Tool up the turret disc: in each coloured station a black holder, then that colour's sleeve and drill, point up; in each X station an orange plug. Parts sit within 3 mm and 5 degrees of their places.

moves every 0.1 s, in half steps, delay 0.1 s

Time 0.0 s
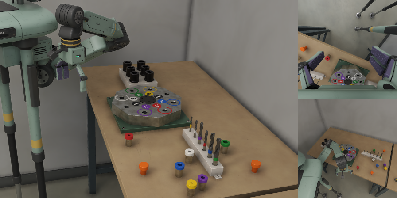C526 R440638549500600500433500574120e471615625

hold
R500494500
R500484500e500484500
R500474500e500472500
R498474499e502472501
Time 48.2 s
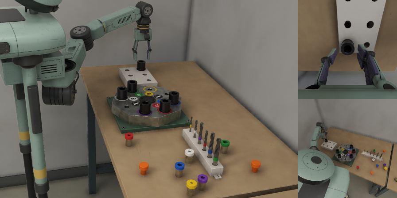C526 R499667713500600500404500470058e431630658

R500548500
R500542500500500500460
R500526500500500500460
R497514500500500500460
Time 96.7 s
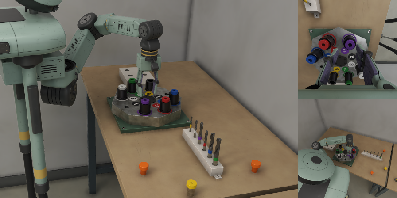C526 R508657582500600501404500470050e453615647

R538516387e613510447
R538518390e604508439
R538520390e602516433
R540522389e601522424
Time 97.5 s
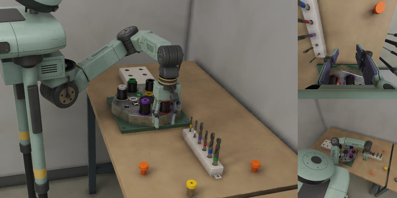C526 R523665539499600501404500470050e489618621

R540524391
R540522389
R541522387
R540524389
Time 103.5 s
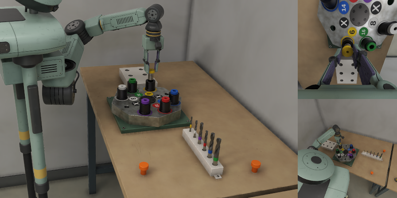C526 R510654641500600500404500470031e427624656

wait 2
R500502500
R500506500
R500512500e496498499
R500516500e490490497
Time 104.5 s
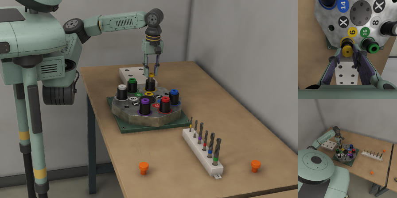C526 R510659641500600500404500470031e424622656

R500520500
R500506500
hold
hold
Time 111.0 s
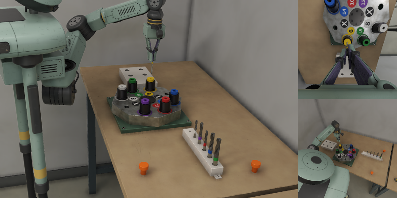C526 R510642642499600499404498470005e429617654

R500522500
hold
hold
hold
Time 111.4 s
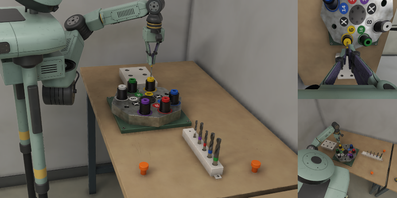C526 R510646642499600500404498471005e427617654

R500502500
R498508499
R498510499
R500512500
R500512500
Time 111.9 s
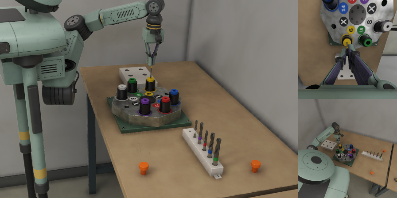C526 R510647642499600500404498471005e427618654

R500512500
R500512500
R501512498
R500512500
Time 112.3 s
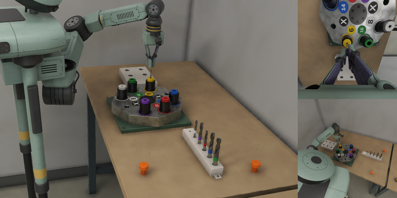C526 R510649642499600500404498470005e426619654

R500512500
R500512500
R500512500
R500512500
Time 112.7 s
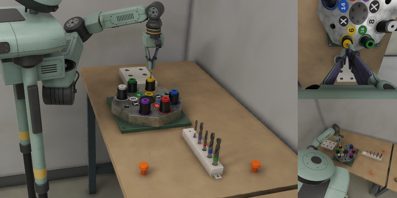C526 R510652642499600499404498470005e426620655

R500512500
R500512500
R500512500
R500512500
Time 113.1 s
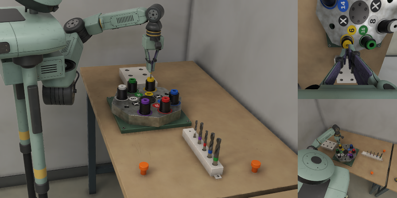C526 R510655642498600500404498471005e426622656

R500512500
R500510500
R500510500
R500512500
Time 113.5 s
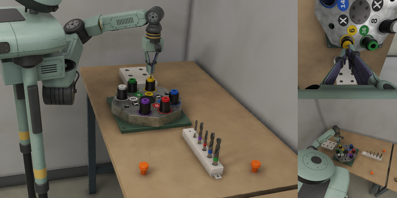C526 R510657642499600499404498471005e425622656

R500512500
R500508500
R500504500
hold
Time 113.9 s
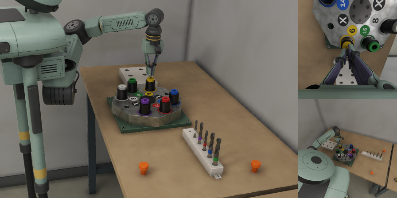C526 R510659642498600500404498471005e425623656

hold
R500500500500500500510
R500500500500500500508
hold
hold
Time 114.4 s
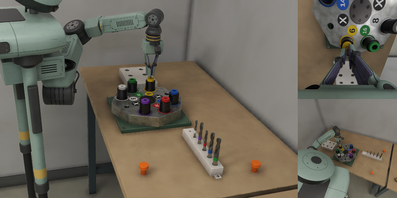C526 R510659642499600500404498470011e425624656

R500482500500500500505
R500450500
R502430497
R503434490
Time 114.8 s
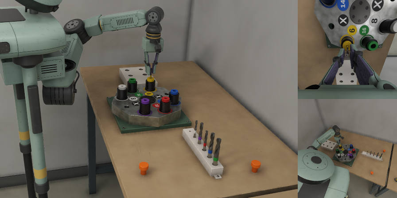C526 R510653642499600500404499470019e426620655

R514456473500500500507
R529474444
R540492417
R547506402
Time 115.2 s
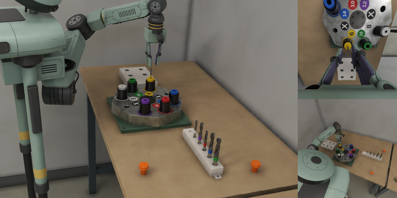C526 R514644634499600499405499470026e434615652

R551516397
R552520396
R552522393
R553522391
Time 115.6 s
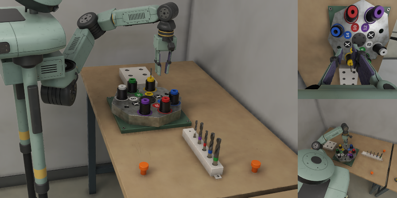C526 R524647613498600500405498470026e448612647

R552522393e588510470
R551522397e590518467
R552524396
R552524396
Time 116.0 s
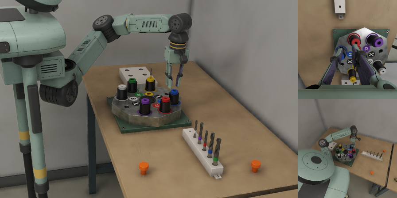C526 R535652591498600500405498470026e466613639

R550522394
R553522394
R550522402
R545524411
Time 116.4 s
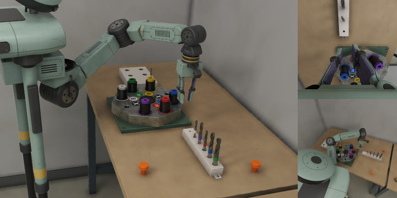C526 R545656572498600500405498470026e479613629

R535526430
R523524455
R511516476
R505506491
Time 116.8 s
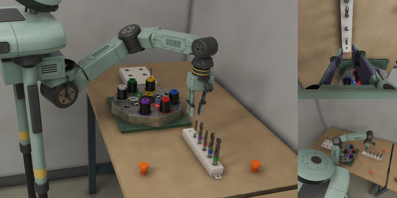C526 R552662556498600500405498470026e490616618

hold
hold
hold
R502528501
R503556500
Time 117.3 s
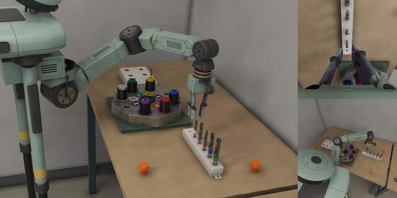C526 R553662555499600499405499470026e490616619

R503568500
R498558499500502500474
R498538499
R500518500
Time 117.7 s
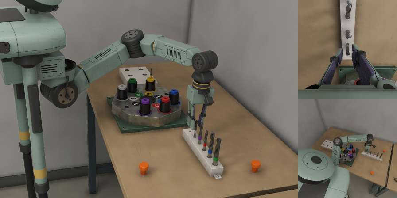C526 R553675555499600500404499471024e491622620

R502506501
hold
hold
hold
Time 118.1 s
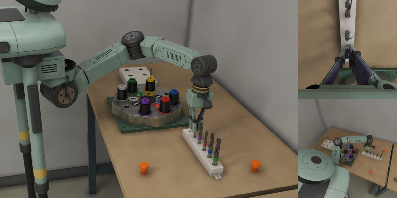C526 R553677555499600500404499471007e491622621

hold
R500466500
R500430500
R495410503
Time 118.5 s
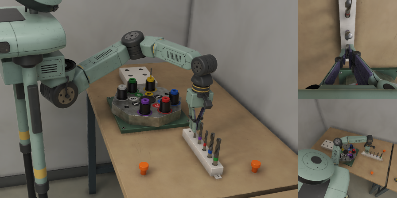C526 R553675555499600499404498471007e491621620

R485412509
R464418530e475484521
R442428551e458494546
R423446569
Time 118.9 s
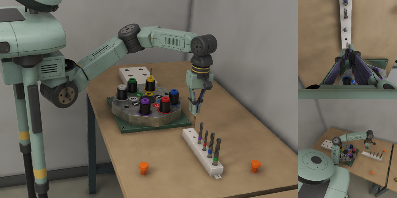C526 R550657558499600500404499471007e488615620

R413464574
R409474576
R409476576
R409474576
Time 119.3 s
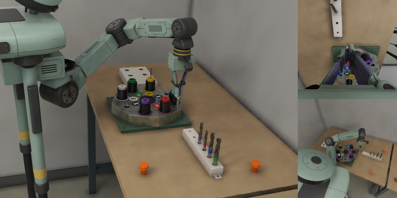C526 R533648572500600499404500471007e473613634

R410474579e401496554
R411476577e399498547
R409478576
R409484576
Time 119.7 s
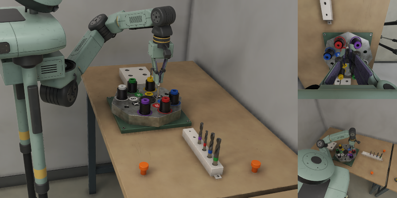C526 R514642588500600500404500471007e453613646

R411490577e396518535
R411496577e377506523
R409500576e366500511
R417504569e370498499
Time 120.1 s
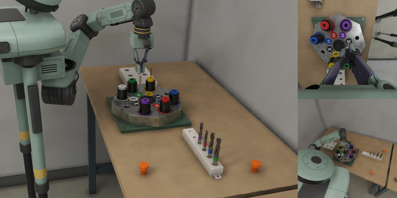C526 R494640605499600500404499471007e423616653

R430506559e394504495
R448508543e426512497
R469512526e449504493
R486522514e460492489
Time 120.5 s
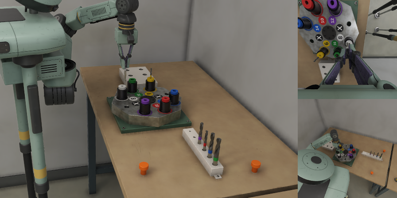C526 R480641616499600499404499471007e406618652

R495530503e473494492
R500522500
hold
hold
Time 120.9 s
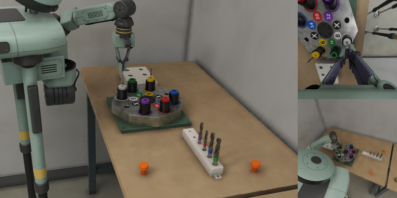C526 R479645617498600500404498471007e403617651

R498500499
R500502500
R500506500
R498508499
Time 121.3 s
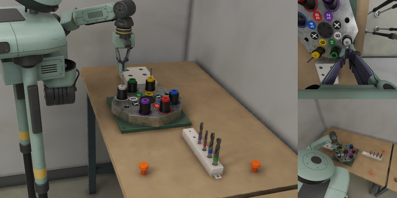C526 R479646617499600500404499471007e403617652

R498510499
R500512500
R500512500
R500512500
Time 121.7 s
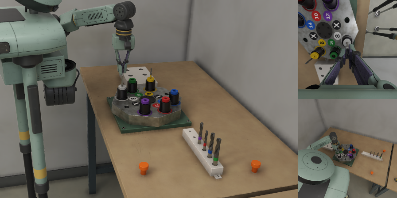C526 R479648617499600500404499471007e403618652

R500512500
R500512500
R500512500
R500510500
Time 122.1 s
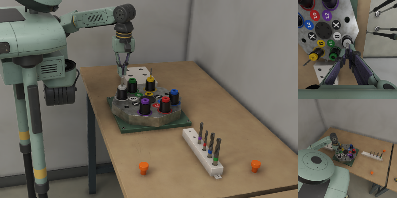C526 R479650617499600500404499471007e402619652

R500510500
R500512500
R500512500
R500512500
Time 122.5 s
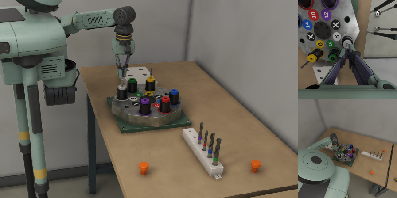C526 R479653617499600500404499471007e402621653

R500512500
R500512500
R500510500
R500512500
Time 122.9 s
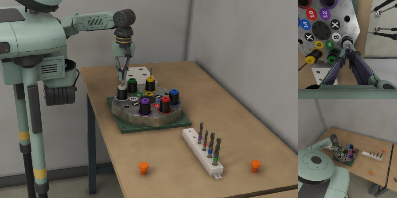C526 R479655617499600500404499471007e402622653

R500512500
R500512500
R500512500
R500512500
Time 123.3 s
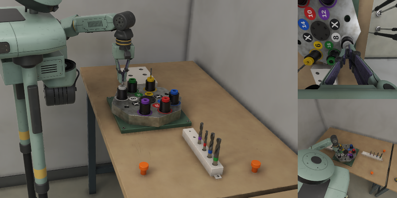C526 R479658617499600500404499471007e402623654

hold
hold
hold
R500500500500500500510
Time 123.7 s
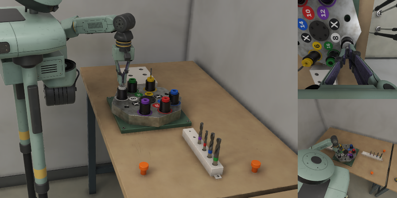C526 R479659617499600500404499471007e402624654

R500500500500500500509
hold
hold
hold
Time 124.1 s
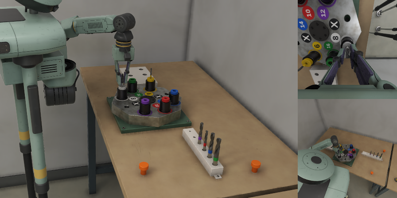C526 R479659617499600500404499471016e402624654

hold
R500484500500500500505
R500456500
R500436500
